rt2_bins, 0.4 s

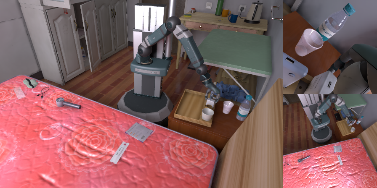R 309 556 110, 8 -2 -100, 33 94 1, 33, tips 15 11 124, 15 74 125, 6 44 70. Base. Camera 1474 367 906, -79 -22 -57, -27 96 1

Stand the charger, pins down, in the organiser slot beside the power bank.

0 128 121 128 118 102 168 206 128 128 128 128 128 128 128 128 128 128 128 128
